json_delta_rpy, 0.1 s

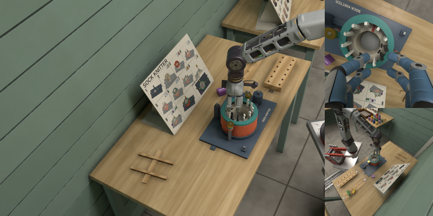R 756 -123 187, 1 1 -100, 24 97 1, 34, tips 18 -25 147, 18 25 147, -18 25 146, -18 -25 147. Camera 1029 940 1335, 2 -69 -72, -99 8 -10

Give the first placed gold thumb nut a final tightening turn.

{"arm": {"position": {"x": -13.4, "y": -18.4, "z": -1.6}, "rotation": {"roll": -0.1, "pitch": 0.1, "yaw": -10.0}}}
